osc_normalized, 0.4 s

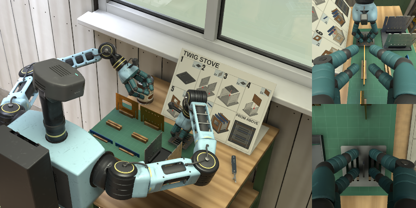R 544 -164 45, 0 26 -97, 100 0 0, 15, tips 19 -16 131, 19 16 131, -19 16 131, -19 -16 131. L 543 0 187, 2 -82 -57, -100 -1 -3, 15, tips 19 16 131, 19 -16 131, -19 -16 131, -19 16 131. Base. Camera -690 -845 1415, 64 41 -65, 56 -83 2

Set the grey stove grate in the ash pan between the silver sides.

[0.000, 0.000, 0.000, 0.000, 0.000, 0.000, 1.00, 0.000, 0.062, 0.000, 0.000, -0.048, 0.001, 0.000, -0.048, 0.000, 0.000, 0.051, 0.000, 0.000, 0.000, 0.000, 0.000, 0.000, 0.000, 0.73, 0.000, 0.000, 0.000, 0.000, 0.000, 0.000, 0.000, 0.000, 0.000, 0.000, 0.000, 0.000, 0.000, 0.000, 0.000]
